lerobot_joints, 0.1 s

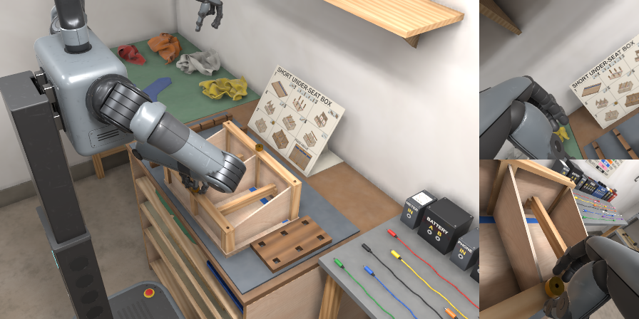R joints 42 40 -103 129 19 -115 161, 303 -102 146, 0 -1 -100, 59 -81 1, 37, tips 17 20 123, 26 74 125, 6 74 125, -13 40 61. L joints 121 89 -117 97 -83 51 -149, 600 277 510, 0 0 -100, -100 -2 0, 54, tips 17 13 122, 24 -58 126, 6 -57 124, -12 -33 68. Torso joints 883. Base. Camera -204 -1165 1196, 42 66 -62, 84 -54 1
{"right_j1.pos": 41.8, "right_j2.pos": 40.0, "right_j3.pos": -102.7, "right_j4.pos": 129.3, "right_j5.pos": 19.3, "right_j6.pos": -115.3, "right_j7.pos": 161.2, "right_grip.pos": 39, "right_thumb_x.pos": 16.6, "right_thumb_y.pos": 20.4, "right_thumb_z.pos": 123.4, "right_index_x.pos": 26.0, "right_index_y.pos": 74.4, "right_index_z.pos": 124.8, "right_middle_x.pos": 5.6, "right_middle_y.pos": 73.7, "right_middle_z.pos": 124.5, "right_ring_x.pos": -13.2, "right_ring_y.pos": 40.4, "right_ring_z.pos": 61.4, "left_j1.pos": 121.0, "left_j2.pos": 88.7, "left_j3.pos": -116.9, "left_j4.pos": 97.1, "left_j5.pos": -82.7, "left_j6.pos": 51.5, "left_j7.pos": -148.6, "left_grip.pos": 56, "left_thumb_x.pos": 17.0, "left_thumb_y.pos": 13.2, "left_thumb_z.pos": 121.7, "left_index_x.pos": 24.4, "left_index_y.pos": -57.6, "left_index_z.pos": 125.6, "left_middle_x.pos": 5.6, "left_middle_y.pos": -57.4, "left_middle_z.pos": 124.5, "left_ring_x.pos": -12.4, "left_ring_y.pos": -33.0, "left_ring_z.pos": 67.7, "t1.pos": 883.4, "forward.pos": 0.0, "left.pos": 0.0, "turn_left.pos": 0.0}

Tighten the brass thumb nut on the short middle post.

{"right_j1.pos": 41.8, "right_j2.pos": 40.0, "right_j3.pos": -102.7, "right_j4.pos": 129.2, "right_j5.pos": 19.3, "right_j6.pos": -115.3, "right_j7.pos": 161.2, "right_grip.pos": 40, "right_thumb_x.pos": 16.7, "right_thumb_y.pos": 19.5, "right_thumb_z.pos": 123.4, "right_index_x.pos": 25.8, "right_index_y.pos": 73.4, "right_index_z.pos": 124.8, "right_middle_x.pos": 5.6, "right_middle_y.pos": 74.5, "right_middle_z.pos": 124.5, "right_ring_x.pos": -13.2, "right_ring_y.pos": 40.4, "right_ring_z.pos": 66.4, "left_j1.pos": 121.0, "left_j2.pos": 88.7, "left_j3.pos": -116.9, "left_j4.pos": 97.1, "left_j5.pos": -82.7, "left_j6.pos": 51.4, "left_j7.pos": -148.6, "left_grip.pos": 56, "left_thumb_x.pos": 16.9, "left_thumb_y.pos": 12.8, "left_thumb_z.pos": 121.8, "left_index_x.pos": 24.4, "left_index_y.pos": -57.4, "left_index_z.pos": 125.6, "left_middle_x.pos": 5.6, "left_middle_y.pos": -57.6, "left_middle_z.pos": 124.4, "left_ring_x.pos": -12.6, "left_ring_y.pos": -33.6, "left_ring_z.pos": 68.1, "t1.pos": 883.4, "forward.pos": 0.0, "left.pos": -0.1, "turn_left.pos": 0.0}
